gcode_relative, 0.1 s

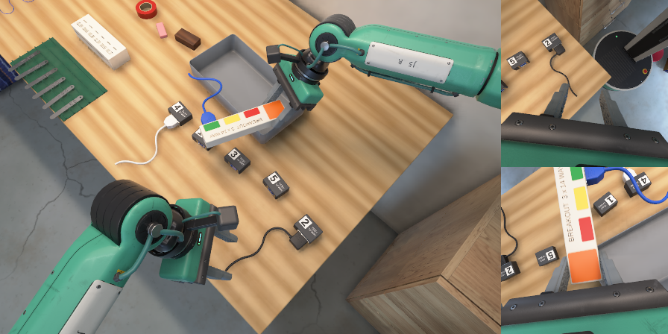R 715 -320 141, 14 48 -87, 95 -31 -2, 45. L 525 -40 218, -37 -33 -87, -67 74 0, 50. Camera 427 7 799, 30 -28 -91, -65 -76 2

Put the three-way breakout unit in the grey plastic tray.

T1 G91 G1 X6.8 Y-2.3 Z-0.3 A0.0 B0.1 C-4.3 S35.1
T2 G91 G1 X-0.6 Y0.4 Z-0.2 A-0.2 B-0.1 C0.0 S49.8
